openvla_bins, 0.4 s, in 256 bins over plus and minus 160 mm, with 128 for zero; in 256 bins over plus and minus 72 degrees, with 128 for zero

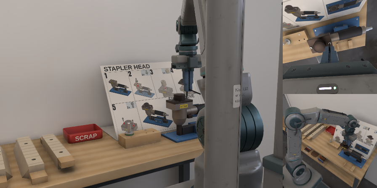R 170 -22 1074, 3 99 17, 94 -8 32, 3. Camera 355, -3 -98 -18

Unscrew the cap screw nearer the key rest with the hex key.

130 127 129 127 95 123 0
